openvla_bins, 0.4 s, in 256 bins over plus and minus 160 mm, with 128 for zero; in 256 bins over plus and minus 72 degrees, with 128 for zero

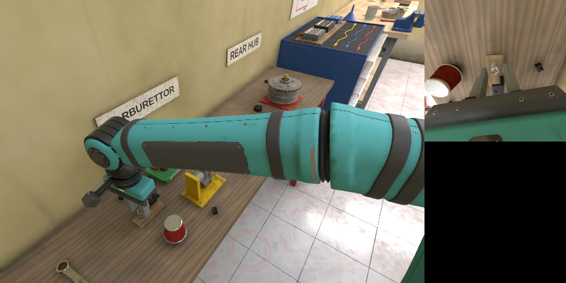R -187 174 603, 1 76 65, -90 -27 34, 31. Camera 563, -1 -77 -64

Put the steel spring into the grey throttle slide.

128 128 128 128 129 128 22
